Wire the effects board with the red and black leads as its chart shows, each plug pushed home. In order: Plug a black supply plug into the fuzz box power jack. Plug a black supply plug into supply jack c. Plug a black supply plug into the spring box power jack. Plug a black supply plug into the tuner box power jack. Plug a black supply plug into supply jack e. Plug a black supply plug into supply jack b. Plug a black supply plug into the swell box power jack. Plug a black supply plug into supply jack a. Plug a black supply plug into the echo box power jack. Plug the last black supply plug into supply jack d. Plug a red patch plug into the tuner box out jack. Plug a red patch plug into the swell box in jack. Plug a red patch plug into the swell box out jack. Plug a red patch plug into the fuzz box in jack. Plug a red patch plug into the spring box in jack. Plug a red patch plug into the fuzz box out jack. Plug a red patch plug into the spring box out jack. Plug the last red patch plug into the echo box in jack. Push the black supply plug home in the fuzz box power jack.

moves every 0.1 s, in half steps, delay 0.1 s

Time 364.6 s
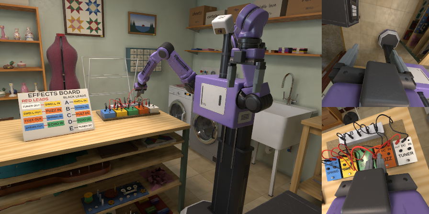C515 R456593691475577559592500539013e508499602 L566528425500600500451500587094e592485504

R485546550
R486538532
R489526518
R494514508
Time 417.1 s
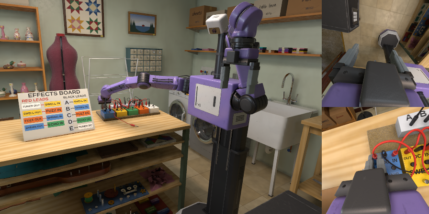C515 R387615667468573560588501547013e474548597 L559528419500600500450500587094e583485499

R499524503499502498500
R499522503499520498500
R499516503499524498500
R501504502497518499500
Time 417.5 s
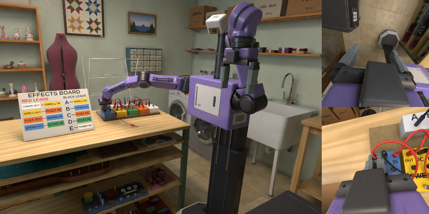C515 R387617667466573559586500550013e474547596 L559528419500600500450500587094e583485499

R501494502
R501492502
hold
hold
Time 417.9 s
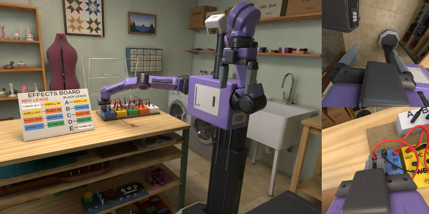C515 R387617667471574560590500544013e474549597 L558528419500600500450500587094e583485499

hold
R500492500500500500510
R500492500500500500509
hold
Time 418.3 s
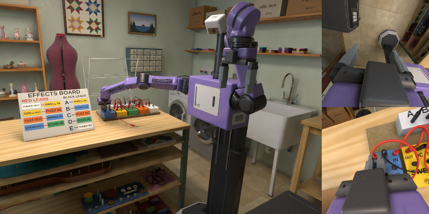C515 R387616668471575560590500544022e474549597 L558528419500600500450500587094e583485499

hold
R501496497
R505490490e499494479
R510474480e503476465
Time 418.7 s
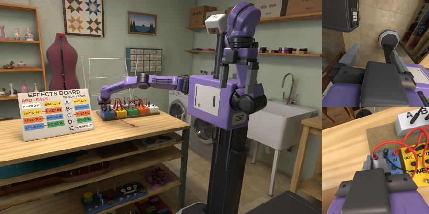C515 R387616667471575560590500543022e474548597 L558528419500600500450500587094e583485499

R517454464497500499500
R525434451490500495500
R534420440480498490500
R545422436467492484503
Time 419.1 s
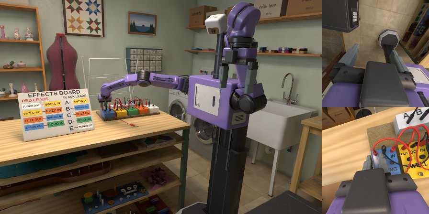C515 R389609663471576559590500544022e475541591 L558528419500600500450500587094e583485499

R555436434455486475500
R567458432447478470500
R576480433441472465500
R585496433440466462503
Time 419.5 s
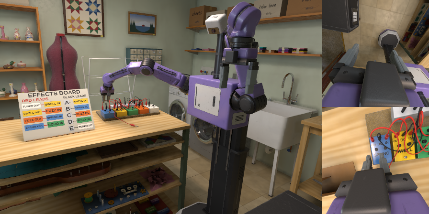C515 R398598652478590539587500550025e480522592 L558528419500600500450500587094e583485499

R587502434441464457500
R589508433444464454500
R590514437445464451500
R589530439448464448500
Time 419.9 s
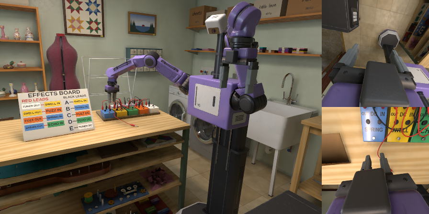C515 R411597642493599508577500564028e486513605 L558528419500600500450500587094e583485499

R589546444449464446500
R586562449453464444503
R584574454456464441500
R579578460461466444500
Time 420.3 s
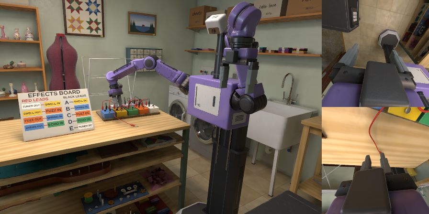C515 R428604631529593479559499580031e484520615 L558528419500600500450500587094e583485499

R570572465467468448500
R559558473474474456500
R542542481483482468500
R528526488491490480500
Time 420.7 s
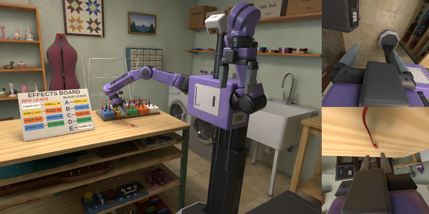C515 R440616625561574471542500591031e478537618 L558528419500600500450500587094e583485499

hold
R506504498499498496500
hold
hold
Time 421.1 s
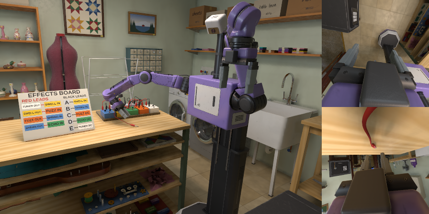C515 R444620624569567472538500592031e477543617 L558528419500600500450500587094e583485499

hold
R505504496500498500500
R513508494500496500500
R523518488500492500500
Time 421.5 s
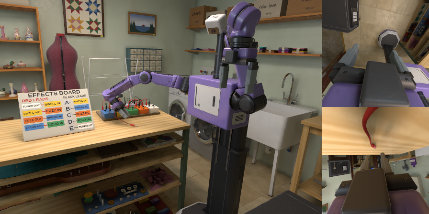C515 R444620623569567472538500593031e477544617 L558528419500600500450500587094e583485499

R532528483500490500500e495480474
R540536480500488500500e496478472
R540540480500488500500
R535536484500490500500
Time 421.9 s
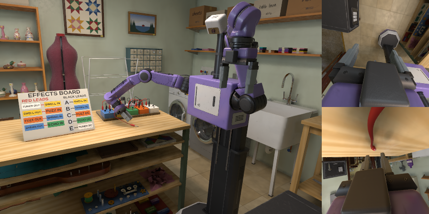C515 R449625621571567476532500595031e477540614 L558528419500600500450500587094e583485499

R527532486
R516524492500496500500
R509516497
R504508499
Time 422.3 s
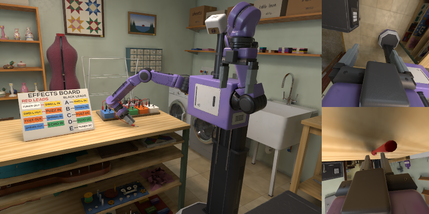C515 R454630619571567479528500596031e476539611 L558528419500600500450500587094e583485499

hold
hold
R500500500
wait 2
R500502500500500500483
R500504500
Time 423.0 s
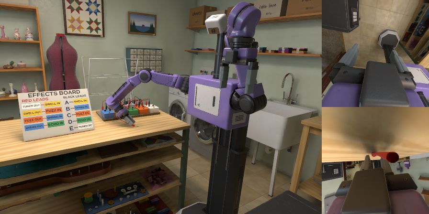C515 R454631618572567479528500596031e476540611 L558528419500600500450500587094e583485499

R500510500
R500516500500500500497
R500516500
R502514499
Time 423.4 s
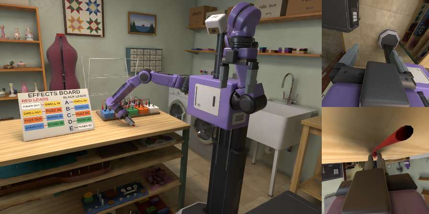C515 R454632618572567479528500596014e476541611 L558528419500600500450500587094e583485499

R502508499500500500493
R500504500500500500493
R500504500500500500494
R500502500
R500494500
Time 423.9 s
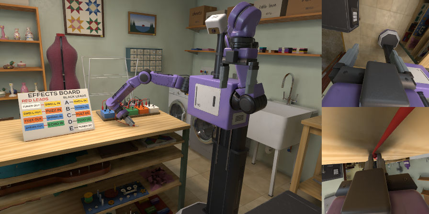C515 R454633618572566479528500596013e476542611 L558528419500600500450500587094e583485499

R500480500
R501458502501502502500
R501438504501502504500
R502422512504506511500
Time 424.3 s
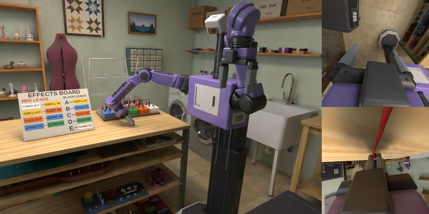C515 R454629619571567479529500596013e476539611 L558528419500600500450500587094e583485499

R502416523507510521500
R501418540514516535500
R502422554518520547500
R502426567525524555500
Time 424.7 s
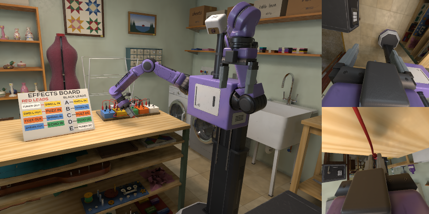C515 R454617622562575478533500594013e482523613 L558528419500600500450500587094e583485499

R500428574529526558500e586382479
R500428578533528558500
R498428581536528560500
R499428583539530556500e580424445
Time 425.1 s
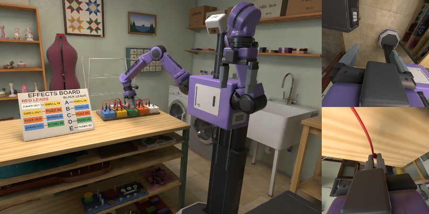C515 R454603635525596485549500587013e496502611 L558528419500600500450500587094e583485499

R499432587541532556500e566442435
R496442592543534551500
R492456600544536548500
R489474608544542542500
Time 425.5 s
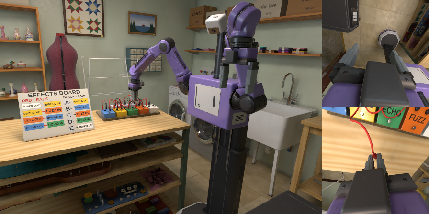C515 R453592650492599507565500576013e509491602 L558528419500600500450500587094e583485499

R487488615545546539500
R486498619548548534500
R486502619549546532500
R488508612546542524500
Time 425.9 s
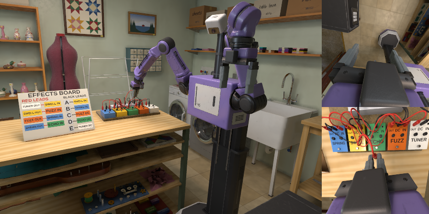C515 R451590670475590536583500556013e508491597 L558528419500600500450500587094e583485499

R487516602541536520500
R483530586530526513500
R481542572520518508500
R480548558
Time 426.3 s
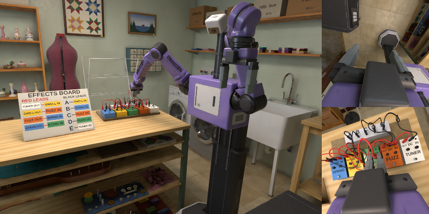C515 R448592687475577560592500539013e496500594 L558528419500600500450500587094e583485499

R482550544503504503500
R485540529
R489530518
hold
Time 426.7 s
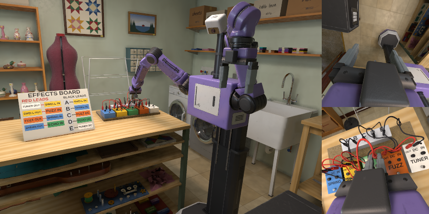C515 R445600694476574562593500536013e490507600 L558528420500600500450500587094e583485499

R497508503
hold
hold
hold
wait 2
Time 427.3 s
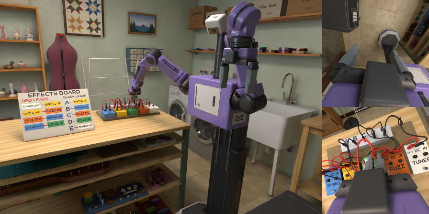C515 R444601695476574562593500536013e489509602 L558528419500600500450500587094e583485499

R499510503
R498520505
R497534510
R496540512
R495538510
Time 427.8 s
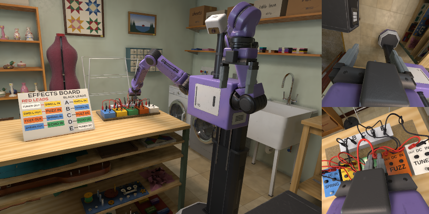C515 R444604696476575562593500536013e488510604 L558528419500600500450500587094e583485499

R496532508
R497520503
R500514500
hold
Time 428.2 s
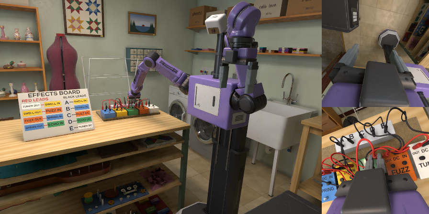C515 R443610698476575562593500536013e486514607 L558528419500600500450500587094e583485499

hold
hold
hold
hold
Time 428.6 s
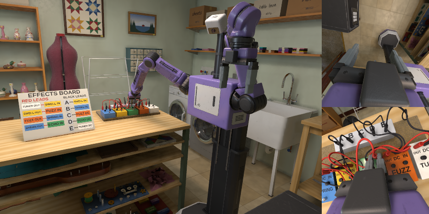C515 R443611697476575562593500536013e485514607 L558528419500600500450500587094e583485499

R501510502
R501520502500502500500
R499528503500512500500
R499530503502520499500
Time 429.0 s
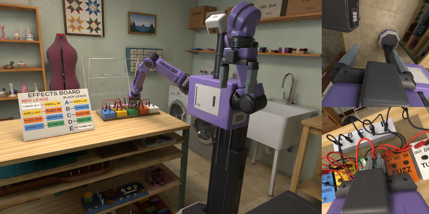C515 R443612697476574562594501535013e485515608 L558528419500600500450500587094e583485499

R499532503499510498500
R499528504499492498500
R501528504496474499500
R502530506495466498500
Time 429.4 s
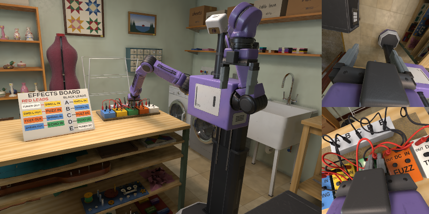C515 R443614697478573565594500533013e481521604 L558528418500600500450500587094e583485499

R501532504495482498500
R499534504494502496500
R499528504497520497500
R499520503497524497500
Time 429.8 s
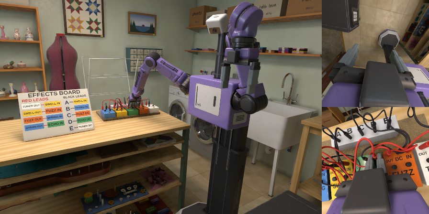C515 R443617697472573562591500541013e486515614 L559528419500600500450500587094e583485499

R499506503496518499500
R501494502496510499500
R501492502
hold
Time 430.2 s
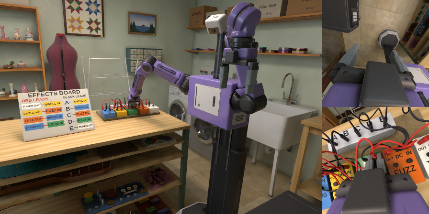C515 R443617697479574564595500532013e482521606 L558528419500600500450500587094e583485499

hold
hold
hold
hold
R501492502503500501510
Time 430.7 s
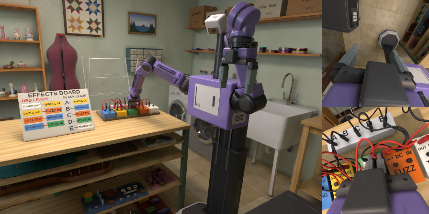C515 R443617697479575563595500531013e482520606 L558528419500600500450500587094e583485499

R501492502503500501509
R501496497500500500500
hold
R501498496
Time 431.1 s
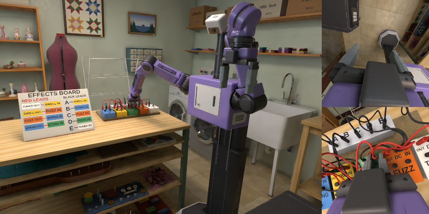C515 R443616698479574564595500531021e482520605 L558528419500600500450500587094e583485499

R501492491
R506478481
R510462469498500501500
R515442459495500498500
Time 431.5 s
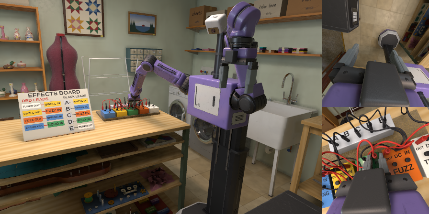C515 R444615696479575563595500531022e482519604 L558528420500600500450500587094e583485499

R522426452488498496500
R529424460485496494500
R536430481483494495500e551436495
R544450510490490497500
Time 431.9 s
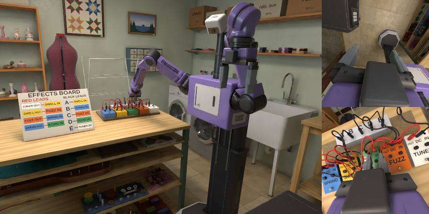C515 R447604689480578559595500532022e488509598 L558528419500600500450500587094e583485499

R550472540497484499500
R552492558504482501500
R549504563508482504500
R540506554510484503500
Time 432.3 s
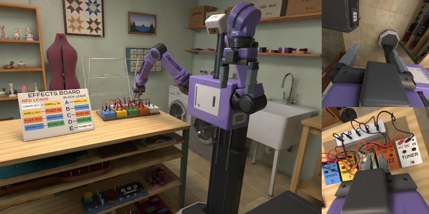C515 R454597693476580555592500540022e498500606 L558528419500600500450500587094e583485498

R530506538508488504500
R518504521
hold
hold
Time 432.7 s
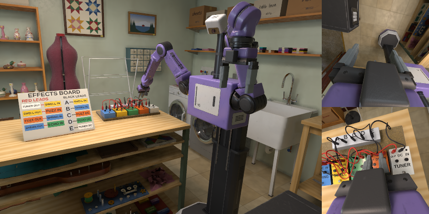C515 R460598701470577556588500547022e507496619 L558528420500600500450500587094e583485498

hold
hold
hold
R495502510
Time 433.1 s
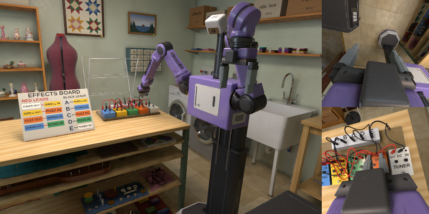C515 R460598702470577557588500547022e507496620 L558528419500600500450500587094e583485499

R491506522500498500495
R485512535
R482518540500500500500
R486524532
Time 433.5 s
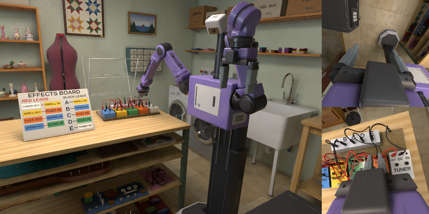C515 R458599705469577556588500548017e506498622 L558528419500600500450500587094e583485499

R492530520
R498534507
R498534501
R500528500
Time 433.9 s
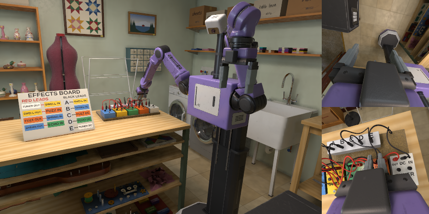C515 R457605709470577556588500547017e504502627 L558528419500600500450500587094e583485499

R500524500500500500492
hold
R501514502
R501512502
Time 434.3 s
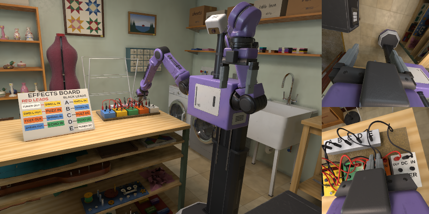C515 R457608709470577557588500547007e503504629 L558528419500600500450500587094e583485499

R500514500
hold
hold
R501506502
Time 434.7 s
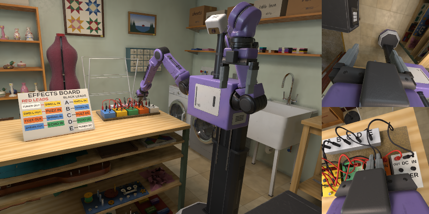C515 R457609709470577557588500547007e503505630 L558528419500600500450500587094e583485499

hold
hold
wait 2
R501506502
R499508503
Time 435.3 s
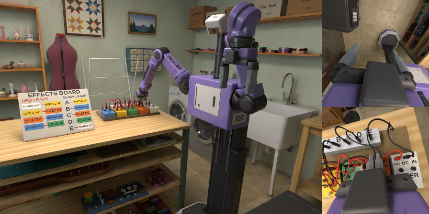C515 R457609709470577557588500547007e503505630 L558528419500600500450500587094e583485499

R499510503
R499512504
hold
hold
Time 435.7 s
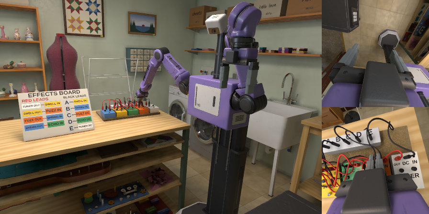C515 R457610709470577557588500547008e502506630 L558528419500600500450500587094e583485499

hold
hold
R501502502
R502496499500500500495
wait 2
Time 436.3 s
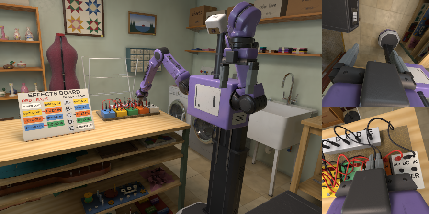C515 R457610709470577557588500547007e503505630 L558528419500600500450500587094e583485499

hold
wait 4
R502500499
R502504499
R503508501500508500500
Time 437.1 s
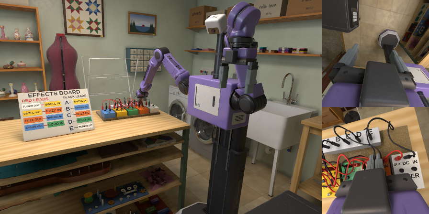C515 R457610709469577557588500547006e503505630 L558528419500600500450500587094e583485499

R503512501500512500500
R501516502499496498500
R498518501499480498500
R499520503497488499500
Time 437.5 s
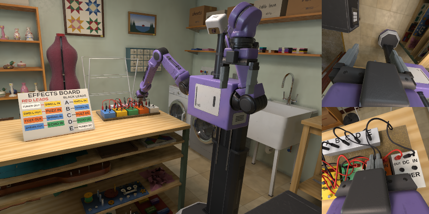C515 R457610709470576558589500546006e501506629 L558528419500600500450500587094e583485499

R501518504497508499500
R501520504497512497500
R499520503499504496500
hold
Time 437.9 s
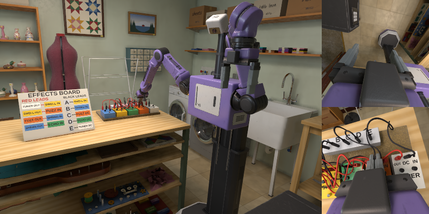C515 R457611709470576558589500546006e501506630 L559528419500600500450500587094e583485499

R501520502497496499500
hold
hold
hold
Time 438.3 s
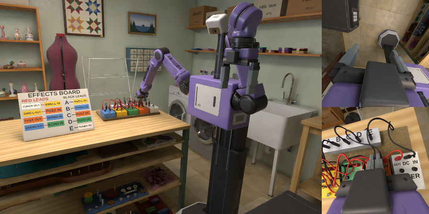C515 R457611709469575558588500547006e502506631 L559528419500600500450500587094e583485499

R501518502502496499500
R501518502504492501500
R502520506496502499500
R502520506485512494500
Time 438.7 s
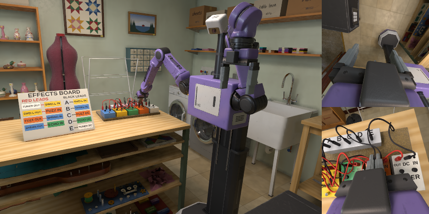C515 R457610708467574559587500549006e504506632 L559528419500600500450500587094e583485499

R502520506487510494500
R499518503497500497500
R500510500502496499500
R500502500
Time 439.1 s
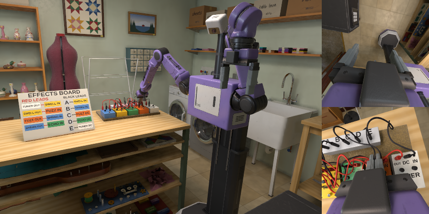C515 R457611709470576557589500546006e502506630 L558528419500600500450500587094e583485499

R503498501
R503496501
hold
hold
